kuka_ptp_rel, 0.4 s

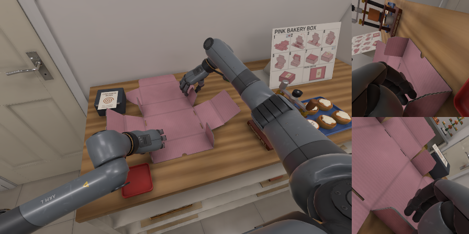R joints 55 38 -23 51 84 -82 -87, 709 -276 921, 24 0 -97, 1 100 0, 34, tips 17 22 123, 26 72 124, 6 72 124, -15 72 121. L joints 33 45 -61 131 26 -56 -15, 464 -28 919, 55 1 -83, -1 100 0, 33, tips 17 -22 123, 26 -72 125, 6 -72 124, -15 -72 121. Torso joints 665. Base. Head -17 47. Camera 126 -23 1419, 65 -19 -73, -29 -96 0

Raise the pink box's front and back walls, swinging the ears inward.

R: PTP_REL {A1 -0.18, A2 -0.59, A3 -0.16, A4 -0.83, A5 -0.23, A6 0.65, A7 -0.70}
L: PTP_REL {A1 -1.13, A2 -0.38, A3 -0.88, A4 -0.64, A5 -2.85, A6 1.10, A7 -0.02}
